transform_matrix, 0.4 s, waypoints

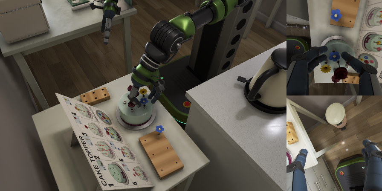R 513 -112 108, 36 13 -92, -36 -89 -27, 126, tips 0 -75 146, 12 74 147, -12 74 147. L 566 311 118, 3 6 -100, 100 -3 3, 33, tips 0 26 146, 12 -24 146, -12 -25 146. Base. Camera 830 725 730, -34 -55 -77, -85 53 0
right matrix: 0.859 -0.360 0.364 0.513 -0.430 -0.893 0.133 -0.112 0.277 -0.271 -0.922 0.108; gripper: 0.126; thumb: 0.000 -0.075 0.146; index: 0.012 0.074 0.147; middle: -0.012 0.074 0.147
left matrix: 0.031 0.999 0.032 0.566 0.998 -0.033 0.060 0.311 0.061 0.030 -0.998 0.118; gripper: 0.033; thumb: 0.000 0.026 0.146; index: 0.012 -0.024 0.146; middle: -0.012 -0.025 0.146
base: 0.000 0.000 0.000

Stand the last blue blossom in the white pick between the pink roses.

right matrix: 0.859 -0.359 0.365 0.512 -0.430 -0.893 0.133 -0.112 0.278 -0.271 -0.922 0.107
left matrix: 0.092 0.995 0.031 0.565 0.994 -0.094 0.061 0.318 0.063 0.025 -0.998 0.143; middle: -0.012 -0.026 0.147
